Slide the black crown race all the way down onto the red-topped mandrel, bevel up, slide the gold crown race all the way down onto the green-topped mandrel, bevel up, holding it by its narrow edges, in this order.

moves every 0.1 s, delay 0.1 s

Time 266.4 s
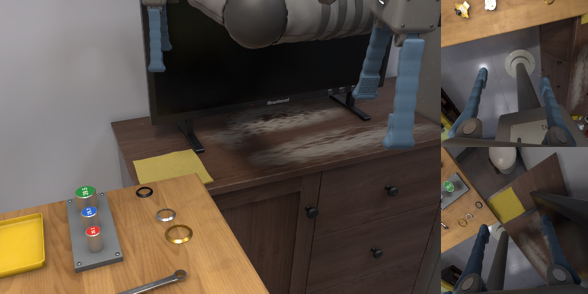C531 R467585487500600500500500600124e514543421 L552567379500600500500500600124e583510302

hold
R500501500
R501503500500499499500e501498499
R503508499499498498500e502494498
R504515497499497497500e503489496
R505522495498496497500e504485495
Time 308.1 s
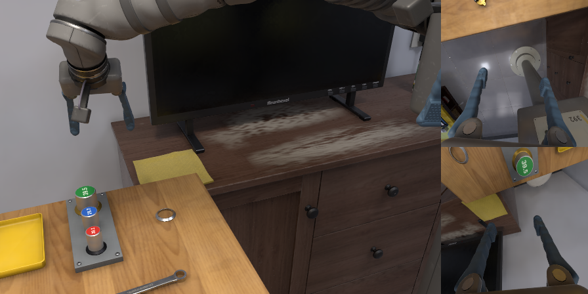C531 R442604447491588547402500481090e527521409 L567567359500600500500500600124e603513284

hold
hold
hold
hold
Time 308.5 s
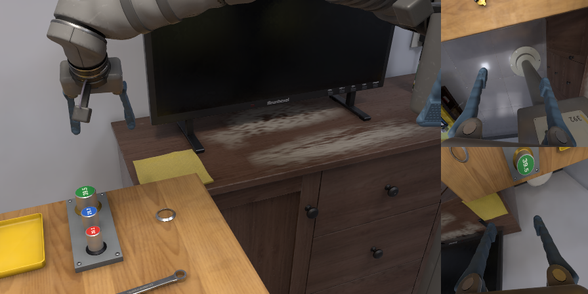C531 R442604447491588547402500481090e527521409 L567567359500600500500500600124e603513284

hold
hold
hold
hold
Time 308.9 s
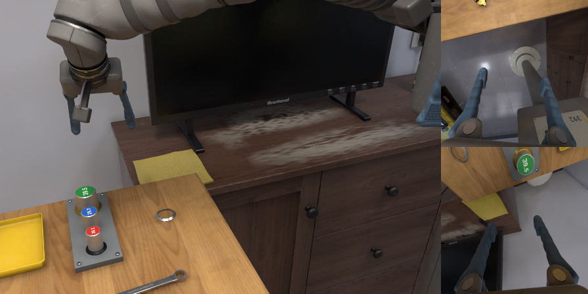C531 R442604447491588547402500481090e527521409 L567567359500600500500500600124e603513284

done
